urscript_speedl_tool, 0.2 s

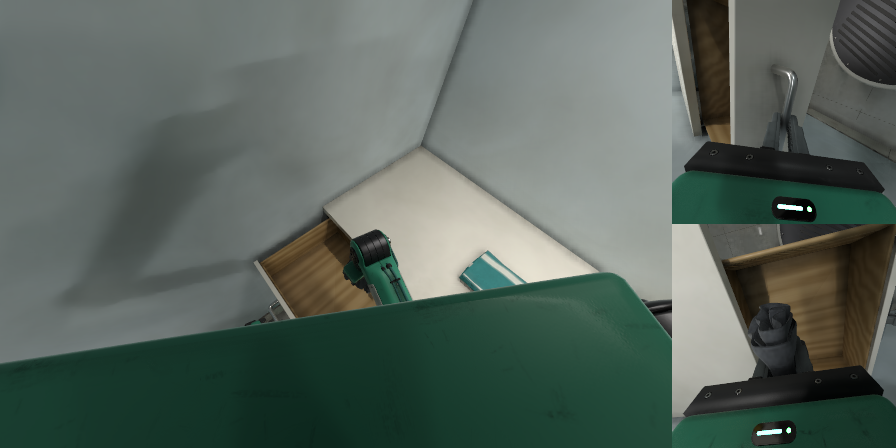R 75 711 263, -1 100 7, -79 3 -61, 24. L -190 894 153, 60 66 45, -52 75 -41, 12. Base. Camera 1610, 0 85 53, 100 0 0

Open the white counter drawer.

speedl(in_tool([-0.012, 0.234, 0.013, -0.07, 0.12, 0.00]), a=5) # right
rq_move(200) # right
speedl(in_tool([-0.001, 0.001, -0.001, 0.00, 0.00, 0.00]), a=5) # left
rq_move(242) # left
set_base([0.000, 0.000, 0.00])
